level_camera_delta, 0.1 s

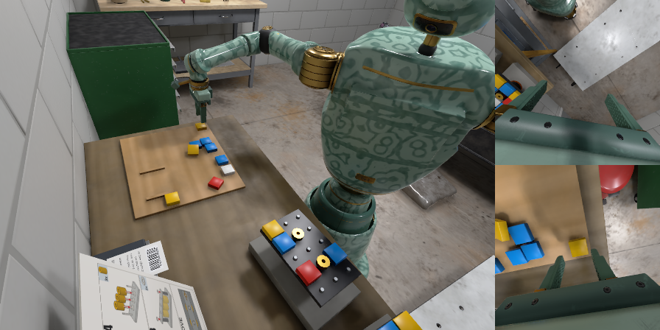R -142 557 898, 1 100 -1, -43 1 90, 50. L 612 368 142, 0 100 0, 92 0 -40, 110. Base. Camera 625, 5 67 74, 100 -7 0

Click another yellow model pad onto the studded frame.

R499501502500500500500 L500500500 B500500500
